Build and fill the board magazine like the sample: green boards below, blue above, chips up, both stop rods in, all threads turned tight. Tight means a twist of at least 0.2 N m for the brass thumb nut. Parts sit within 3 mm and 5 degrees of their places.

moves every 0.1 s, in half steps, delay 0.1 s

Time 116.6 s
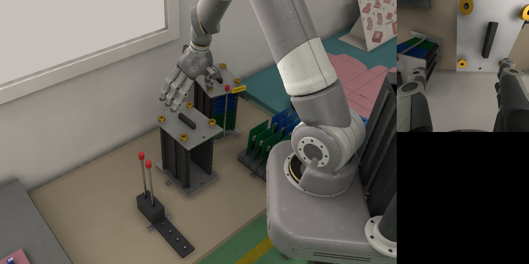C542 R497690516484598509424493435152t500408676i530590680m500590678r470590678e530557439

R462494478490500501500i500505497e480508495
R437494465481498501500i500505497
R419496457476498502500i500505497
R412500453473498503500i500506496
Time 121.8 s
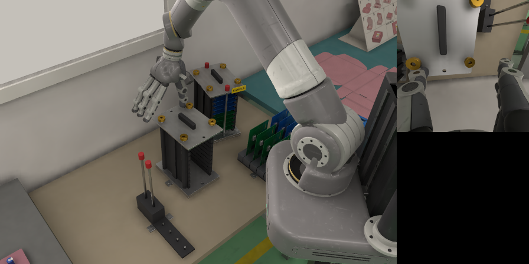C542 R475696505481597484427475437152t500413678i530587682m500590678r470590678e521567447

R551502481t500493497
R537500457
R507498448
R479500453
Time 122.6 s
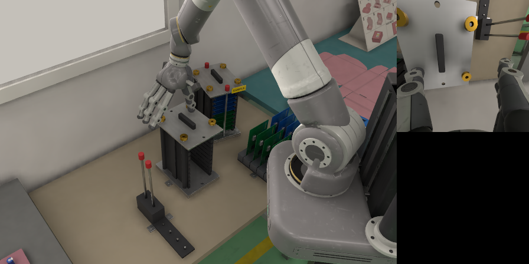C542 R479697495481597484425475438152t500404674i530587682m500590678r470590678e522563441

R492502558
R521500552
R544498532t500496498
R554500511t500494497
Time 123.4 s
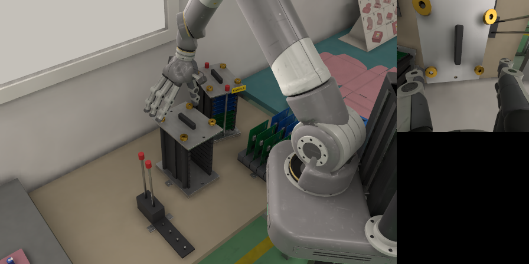C542 R485696503481597484427475436152t500405675i530587682m500590678r470590678e525563446

R511502502t500502501
hold
hold
hold
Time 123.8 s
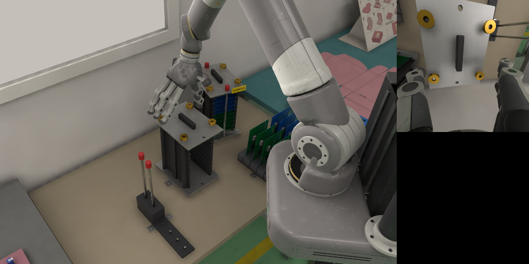C542 R488697502481597484427475436152t500406675i530587682m500590678r470590678e526562444

R501488503t500501500
R500472500
R486458492
R468454484
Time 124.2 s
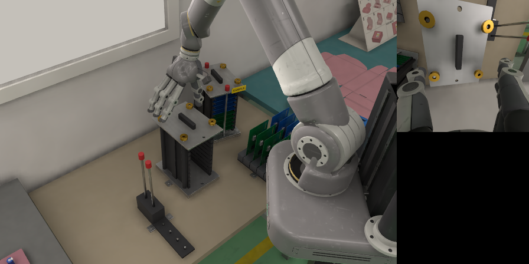C542 R488694502481597484427475437152t500408676i530587682m500590678r470590678e527561443

R438458471
R415466460
R402482450
R399498448
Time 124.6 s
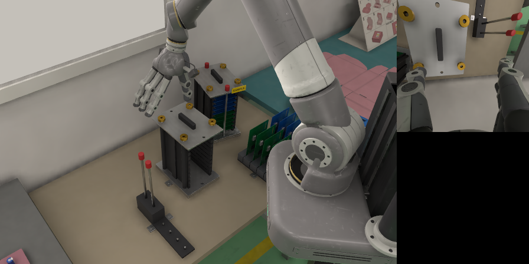C542 R475684496481597484427475437152t500408676i530587682m500590678r470590678e525558437

R402516450
R409530454e449530484
R434540466500500500500
R461546480
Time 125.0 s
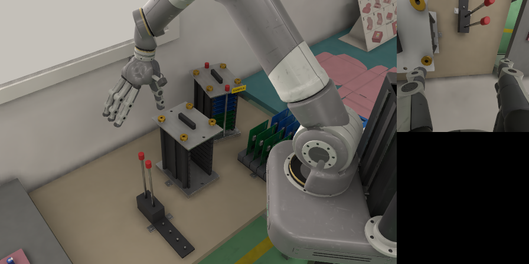C542 R454687485482597484427476436152t500408676i530587682m500590678r470590678e515563432

R485540494
R498528499
R502514501
hold
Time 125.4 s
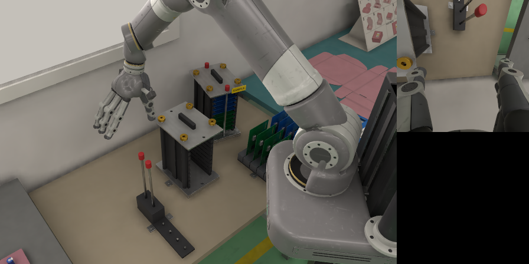C542 R448696482482597484427476436152t500408676i530587682m500590678r470590678e510567433

hold
hold
R520500521
R540500539
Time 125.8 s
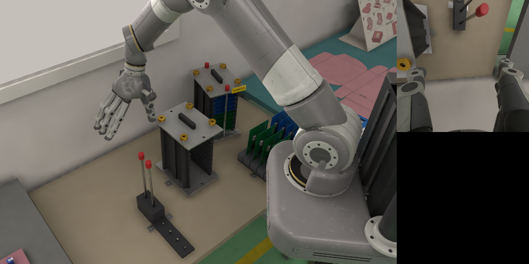C542 R449696482482597484427476436152t500408676i530587682m500590678r470590678e510568433

R552500530
R554502506
R546500476t500498500
R530498457
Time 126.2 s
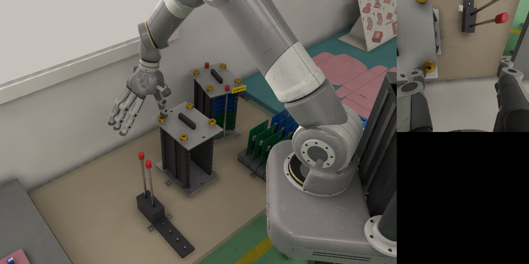C542 R460697487481597484427476436152t500407675i530587682m500590678r470590678e515566437

R503500451
R479500453t500503501
R460500470
R448500490t500505502
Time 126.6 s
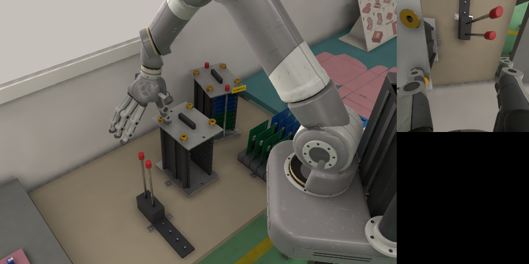C542 R460696477482597484426476437152t500404675i530587682m500590678r470590678e517562432

R453500521t500505502e472524504
R464498546
R491500555
R520500549
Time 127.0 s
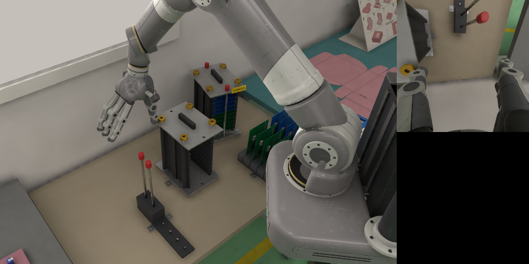C542 R451697482482597484426476437152t500411677i530587682m500590678r470590678e511566432

R542498531t500496498
R552500510t500494497
R551500481t500492497
R536500454t500494498
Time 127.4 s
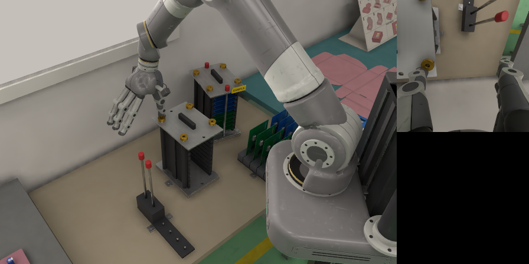C542 R459697488481597484428476435152t500409676i530587682m500590678r470590678e514566437

R506500446
R479500453
R461500472t500503501
R450498494
